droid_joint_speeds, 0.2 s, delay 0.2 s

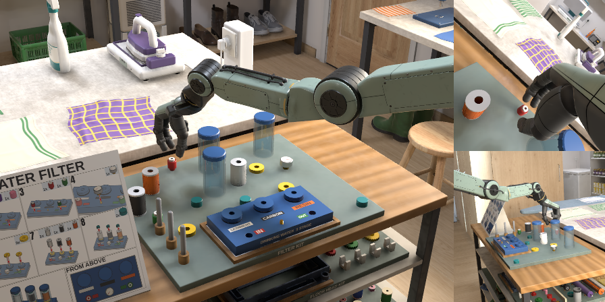R joints -39 61 28 -13 -54 21, 741 512 106, 0 -1 -100, 93 38 -1, 32, tips 20 30 148, 31 82 150, 8 82 150, -13 48 79. Torso joints 689. Base. Camera -702 811 927, 83 -26 -49, -29 -96 0

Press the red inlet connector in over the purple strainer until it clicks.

[0.01, 0.18, -0.42, -0.05, 0.24, 0.06, 0.72, 0.000, 0.000, 0.000, 0.000, 0.000, 0.000, 0.000, 0.000, 0.000, 0.000, 0.000, 0.000, 0.003, 0.000, 0.000, 0.00]
